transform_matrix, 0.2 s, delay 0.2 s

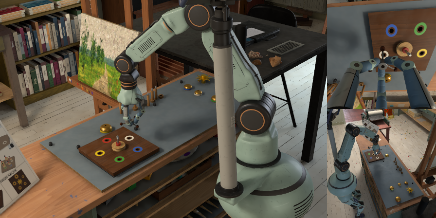R 419 193 1021, 1 -1 -100, 54 84 0, 15, tips 0 -13 146, 15 8 147, -15 8 146. Base. Camera -737 1057 1877, 65 -58 -49, -68 -73 -3
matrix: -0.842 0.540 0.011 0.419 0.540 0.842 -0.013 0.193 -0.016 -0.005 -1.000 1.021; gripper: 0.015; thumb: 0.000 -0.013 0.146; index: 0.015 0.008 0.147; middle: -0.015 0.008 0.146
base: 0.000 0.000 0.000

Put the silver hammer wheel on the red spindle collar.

matrix: -0.862 0.507 0.010 0.413 0.507 0.862 0.000 0.264 -0.009 0.005 -1.000 1.015; gripper: 0.000; thumb: 0.000 -0.004 0.142; index: 0.004 0.002 0.141; middle: -0.003 0.001 0.140
